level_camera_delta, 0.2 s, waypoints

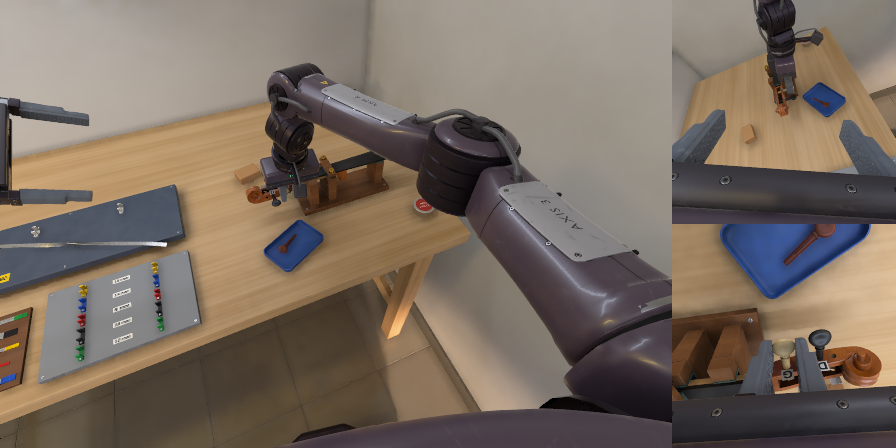R -104 549 515, -12 98 18, -93 -5 -36, 20. L -368 312 367, 79 47 40, 20 43 -88, 110. Camera 634, 0 79 61, 100 0 0

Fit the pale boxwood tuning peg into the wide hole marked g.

R499500503501500501480 L500500500500500500500
